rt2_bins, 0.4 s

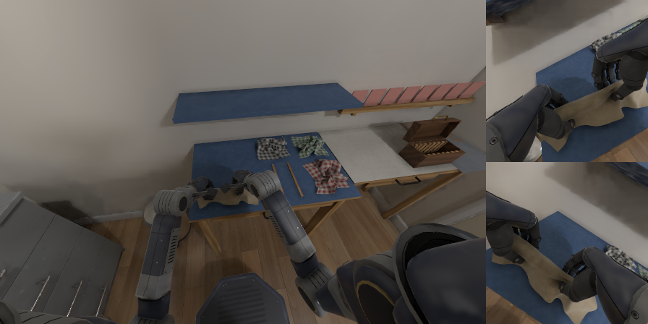R 463 -38 866, 2 21 -98, 99 11 4, 15, tips 15 32 124, 21 62 125, 4 62 125, -13 58 122, -28 59 109. L 462 66 858, 5 -29 -96, -100 7 -7, 11, tips 15 -33 124, 21 -60 125, 4 -59 125, -13 -57 122, -28 -59 109. Base. Head -9 49. Camera 110 -11 1442, 65 -10 -75, -15 -99 0

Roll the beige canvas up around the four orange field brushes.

0 130 128 154 129 120 128 225 128 128 128 128 127 128 128 127 128 128 127 128 128 127 128 131 128 153 127 123 128 222 128 129 128 128 127 128 128 128 128 128 128 128 129 128 128 128 128 128 128 128
